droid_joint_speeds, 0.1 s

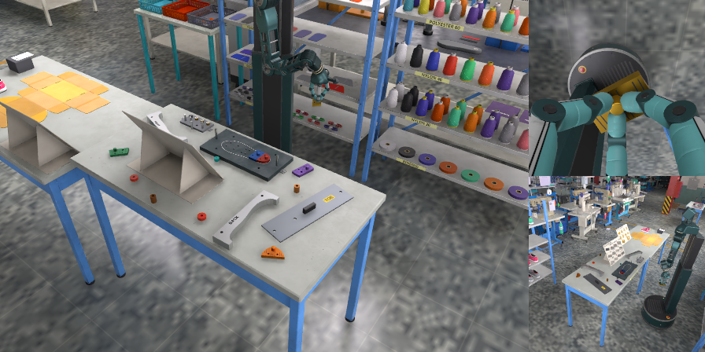R joints -56 1 122 38 -103 127, 196 291 92, 0 0 -100, 57 -82 0, 9, tips 0 -13 151, 11 7 152, -10 6 152. Torso joints 762. Base. Camera 2252 433 1204, -77 -16 -62, -20 98 -1

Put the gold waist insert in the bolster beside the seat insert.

[0.01, 0.01, -0.01, 0.01, 0.00, -0.01, 1.00, 0.000, 0.000, 0.000, 0.000, 0.000, 0.000, 0.000, 0.000, 0.000, 0.000, 0.000, 0.000, -0.29]
